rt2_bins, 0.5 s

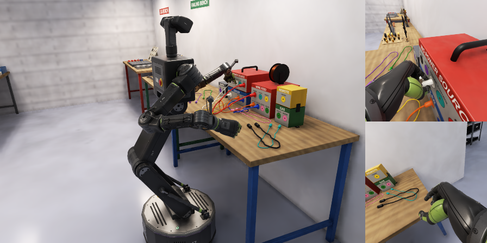R 155 -441 971, 55 60 -58, 73 -68 -1, 19, tips 15 24 124, 15 71 125, 7 43 74, -10 40 66, -22 39 60. L 695 400 987, 62 -5 -79, -9 -100 -1, 3, tips 11 -37 123, 15 -64 126, 7 -45 63, -10 -43 56, -22 -42 51. Base. Camera -486 -1469 1457, 33 88 -34, 93 -37 -5

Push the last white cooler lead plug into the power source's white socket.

0 128 127 128 128 128 128 206 128 128 128 128 128 128 128 128 128 128 128 128 128 128 128 128 128 128 128 128 128 200 131 138 129 128 119 127 127 128 134 128 130 134 129 130 133 128 128 128
